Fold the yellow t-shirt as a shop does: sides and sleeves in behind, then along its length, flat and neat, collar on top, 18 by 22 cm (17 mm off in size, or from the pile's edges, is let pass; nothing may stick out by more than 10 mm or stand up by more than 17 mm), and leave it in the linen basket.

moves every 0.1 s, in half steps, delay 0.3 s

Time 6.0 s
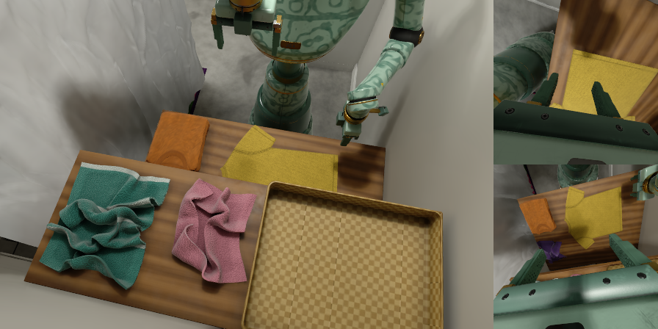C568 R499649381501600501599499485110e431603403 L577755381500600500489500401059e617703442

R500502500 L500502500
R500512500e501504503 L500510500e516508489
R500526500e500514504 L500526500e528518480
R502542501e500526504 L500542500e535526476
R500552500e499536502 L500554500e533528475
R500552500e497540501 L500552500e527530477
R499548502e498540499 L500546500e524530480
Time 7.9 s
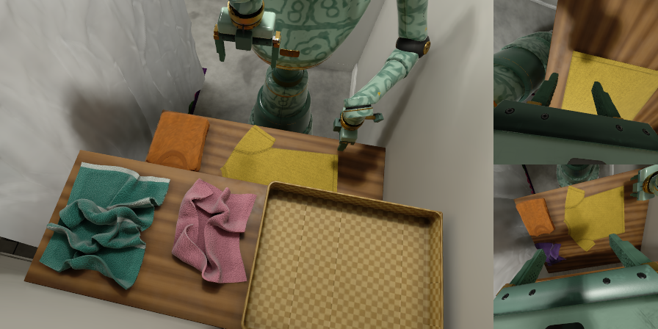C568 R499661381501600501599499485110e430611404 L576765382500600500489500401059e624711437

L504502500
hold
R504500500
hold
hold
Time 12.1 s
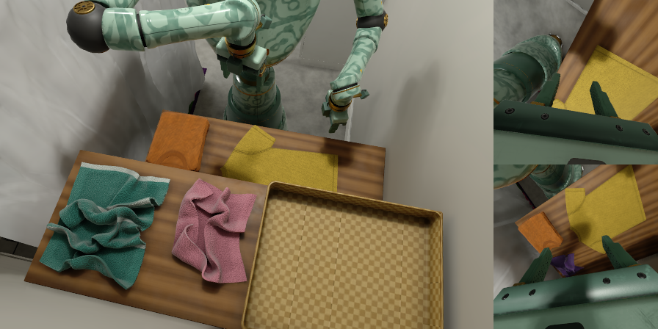C568 R496687386500600501587500450087e425629372 L568761396500600501510501401053e596710462

R510546517499536497500 L506494492500504500500
R509546519500536500496 L507492490500504500500
R507546518500536500500 L507492490500506500500
R510548517500536500496 L507492490500506500496
R510548517500538500500 L507492490
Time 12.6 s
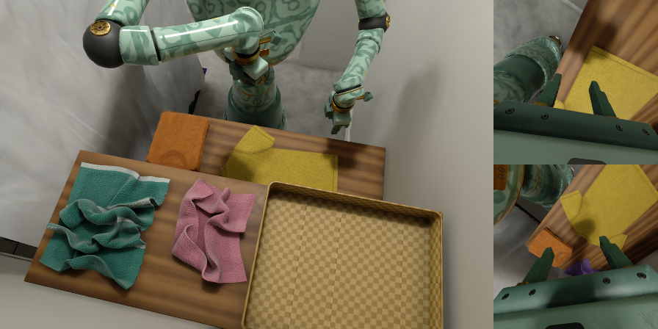C568 R498699390501600500566500425075e429638371 L570759393500600501507501400049e597710459

R510548517500538500496 L507492490498504499496
R508546517500536500500 L507492490498504499500
R508546517500536500496 L507492490500506500500
R510546517498536499500 L508492491
R510546517498536499496 L508492491500504500500
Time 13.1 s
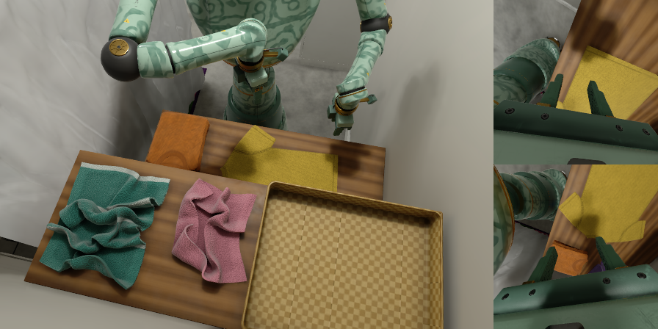C568 R501712394500600500538500407067e433650371 L571757390500600500502500400043e598709457

R508544517501536498500 L507492490500504500500
R507544518501536498497 L506492492500504500497
R508544517500534500500 L504492491500504500500
R508544517500532500496 L506492492500504500500
R509542515500532500500 L506494492500504500500
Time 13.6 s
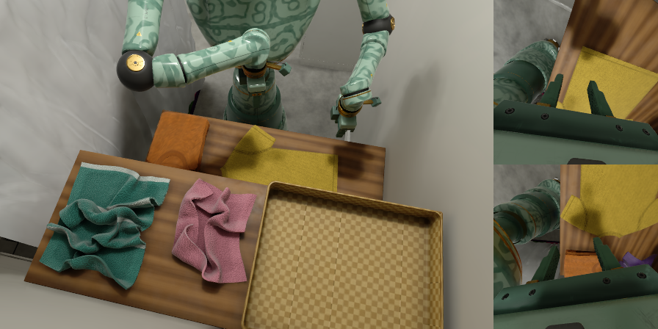C568 R503724399500600500506500400056e436661373 L573755387500600500498500400042e599708454

R507540514498532499497 L506494492500504500497
R506538516498530499500e511524509 L506494492500504500500
R506538516500530500497e515514505 L506494492500504500500
R508536512500528500500e516508503 L505494493500504500500
R508534512500526500500e514510504 L505494493500504500500
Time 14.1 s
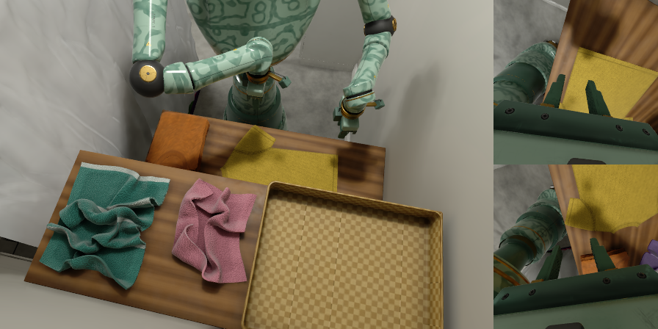C568 R505735402500600500476500403049e439671376 L575754385500600500495500400037e600707452

R506532511500526500500e510514507 L505494493
R505530513501524498496e510516507 L503494493500502500497
R506528511501522498500e512508503 L502494494500504500500
R504526511500520500500e514504502 L504494495
R505522509500520500500e510510507 L504496495
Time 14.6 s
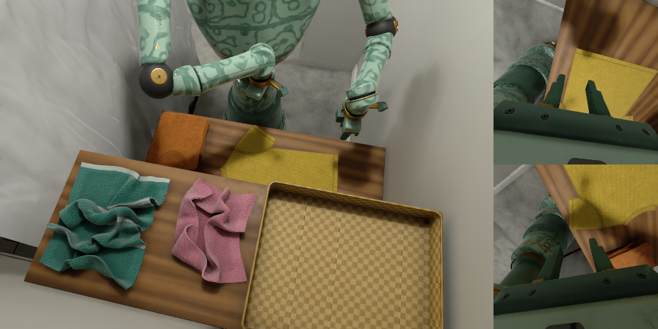C568 R507745406500600500453500412042e443674377 L576752383500600500492500400037e601706450

R503520508500516500500 L504496495500502500500
R502512505500510500500
R499504502498504499497
hold
hold
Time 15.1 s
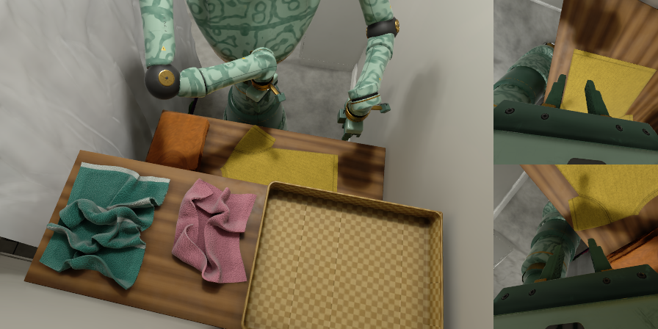C568 R508751408500600500439500421042e445677379 L577751382500600500489500401034e601706449

hold
R500500500
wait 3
R500502500 L500502500
R500512500e503512499 L500514500e522498494
R499528502e504526495 L498528499e540500489
R499542502502500501500e504540495 L500542500e543508486
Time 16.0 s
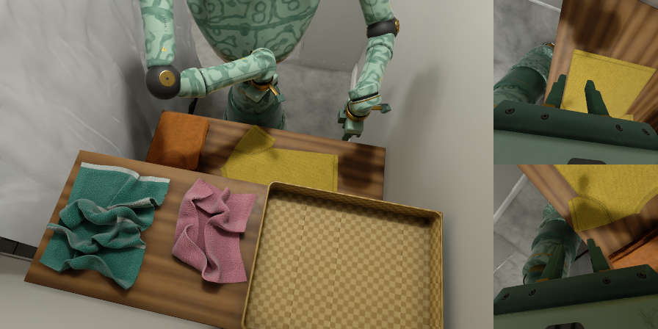C568 R508751408500600500438500421039e445677379 L577751382500600500489500401034e601706449

R500550500e503546497 L500550500e535514489
R500552500e503548499 L500552500e528520490
R499546502e502546496 L500544500e523524492
R500540500e502542494 L499540502e521526492
R500542500e502544494 L500542500e519526491
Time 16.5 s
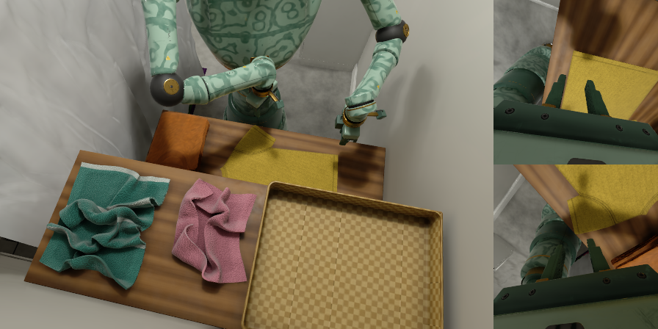C568 R508762408500600500438500421039e446687378 L577763381500600501489501401034e610708446

R500544500e502544494 L500544500e517528492
R499542502e502544494 L500542500e517528492
R500540500e503542493 L499540502e517528492
R500542500e503544493 L500540500e517526490
R500542500e503544493 L500542500e517526490
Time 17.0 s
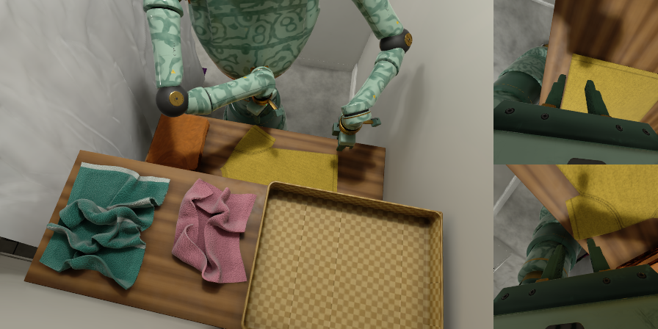C568 R508774408500600500438500421039e446698377 L577774382500600501489501401034e614716444

R499536502e504542491 L500536500e518522488
R499524502e505534489 L500524500e521516487
R500510500 Le517502490
hold
L500500500498500499500
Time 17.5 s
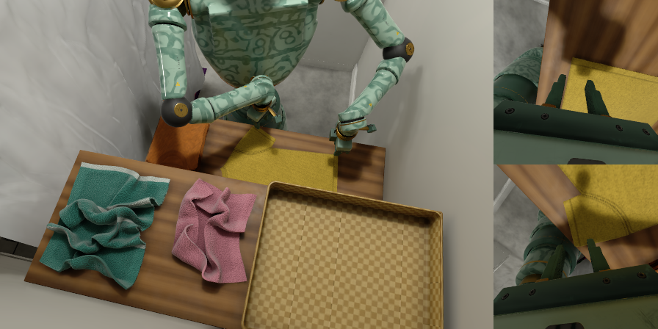C568 R508783408500600500438500421039e447709374 L577784382500600501489501401034e619722440

hold
hold
R501508498 L500506500
R501514498 L503514499500500500497
R499520497 L503520499
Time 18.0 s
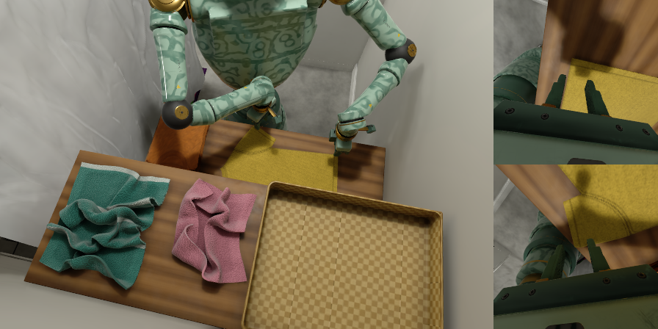C568 R508784408500600500438500421039e447709374 L577784381500600500489500401034e620721440

R500524496498500499497 L503524499
R499528493 L503526499
R501528494 L503528497
R501528494 L503528497
R501528494 L503528497499500502497
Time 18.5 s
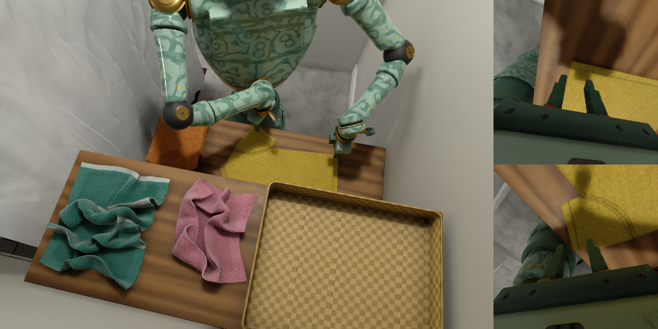C568 R508789407500600500438500421036e447712376 L578789381500600500489500401031e618723440

R500526496 L505526498
R500524496500500500497 L503524497
R500522496 L503520499
R500518496 L503516499
L501510498
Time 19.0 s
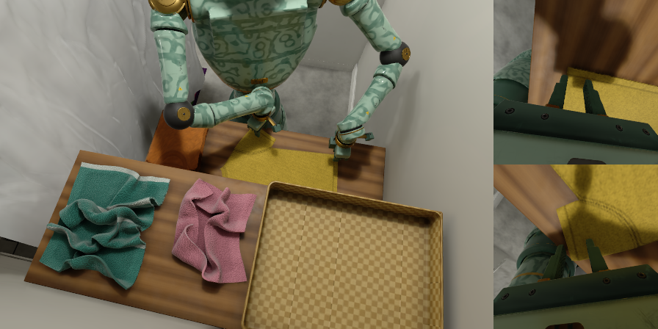C568 R509796405500600500438500421034e447716378 L579796380499600500489500401028e616726441

R500502500 L500504500
hold
hold
hold
hold
R497504497 L501504498
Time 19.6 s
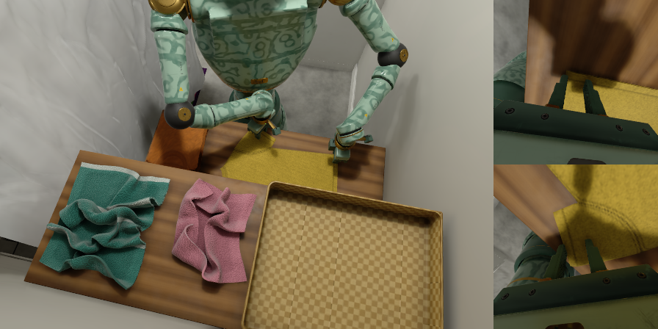C568 R508799404500600500438500421033e446717378 L579799380499600500489500401028e615726441

R494508493 L501508494
R493508495
hold
R500500500
hold
hold
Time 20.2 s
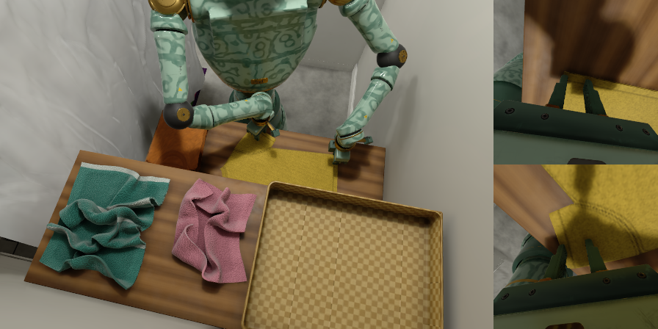C568 R508800403500600500438500421033e446717379 L579800379499600500489500401028e615727440

R500502500 L500502500
R500504500 L500504500
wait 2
L499500502
hold
R499500502
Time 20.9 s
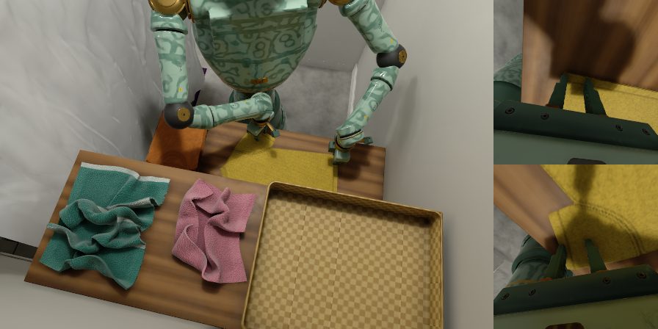C568 R508801403500600500438500421033e446717379 L579800379499600500489500401028e614727440

R499502502 L500502500
R499504502 L500504500
hold
hold
R500500500
hold
hold
R500502500 L500502500
R500504500 L500504500
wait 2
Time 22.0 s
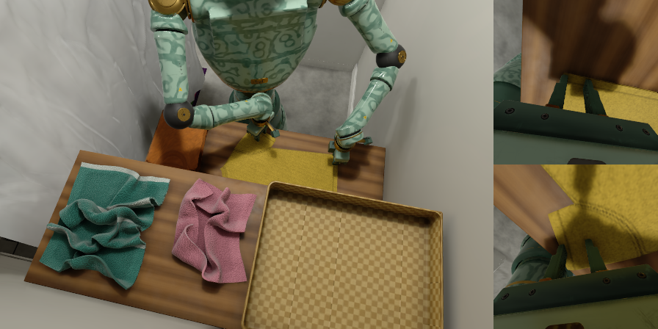C568 R508801403500600500438500421033e446718379 L579801379499600500489500401028e614727440

R500504500
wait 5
L500502500
L500504500
hold
hold
R498504499500500500494 L500504500502500501494
R497504497500500500490 L499504497502500501490
R495504496 L500504496
R494504493499500502495 L500504496500500500497
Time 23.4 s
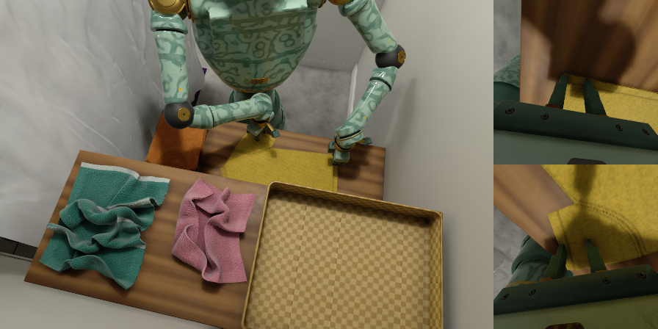C568 R508801403500600500438500421033e446718379 L579802379499600500489500401028e614728440

R494504493 L500504496
R494504493500500500495 L500504496500500500496
R494504493 L500504496
R494504493499500502496 L500504496500500500497
R494504493 L500504496
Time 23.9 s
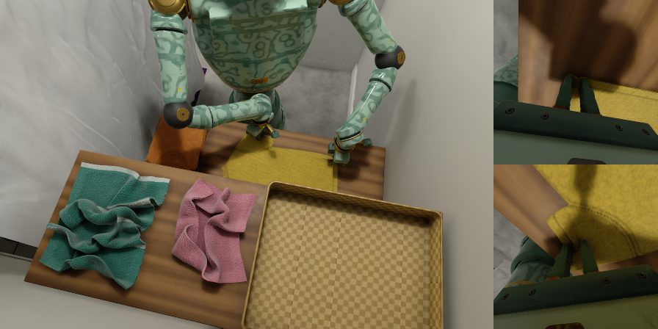C568 R507801402500600500438500421014e445718379 L579802378499600500489500401011e613728439

R494504493497500501497 L500504496500500500497
R492504492 L498504495
R494504493500500500503 L498504495500500500503
hold
R497504497
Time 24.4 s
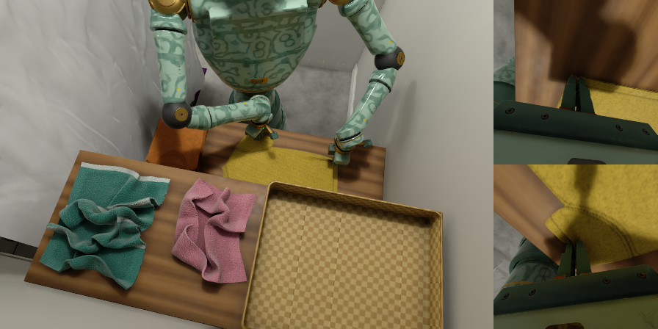C568 R506801401500600500439500421005e444717379 L579802377499600500489500401004e613728438

R497504497499500502497
hold
hold
hold
hold
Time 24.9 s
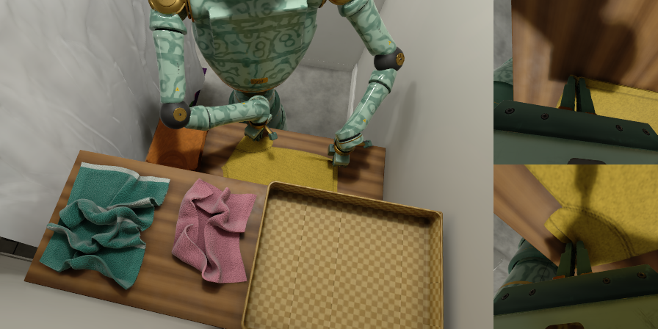C568 R506801401500600500439500421004e443717378 L579802376499600499489499401005e613728438

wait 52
R499496497 L500500500
R500488500 L500496500
R501480498 L498494499
R501476498 L498490499
R500474496500498500500 L498488499
R499470493500494500500 L499488497
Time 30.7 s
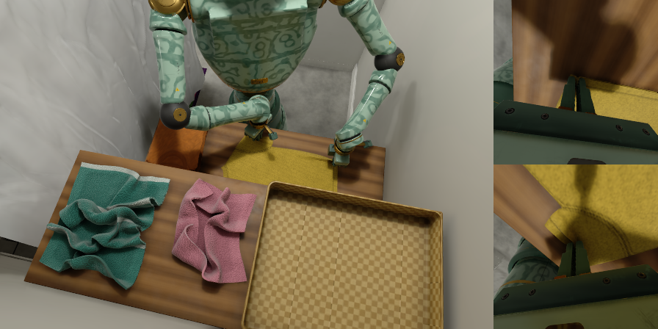C568 R506799400500600500439500421004e443716378 L579801376499600500489500401005e613728438

R498466488500492500500 L499488497
R497464486500492500500 L500486496
R498466484500490500500 L501484494
R498466480500488500500 L500484491
R498466475500486500500 L498484490
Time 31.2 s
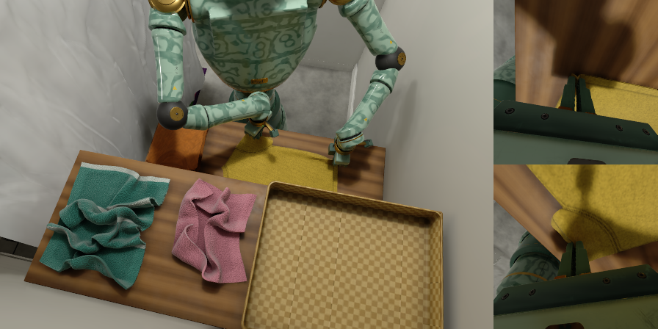C568 R505791398500600500443500418004e442710374 L579798375499600500489499401005e614727437

R497466472500486500500 L498484488
R496466470500484500500 L499482487
R496468468500482500500 L497484486
R496470463500480500500 L498484484
R495472461499480502500 L496484483
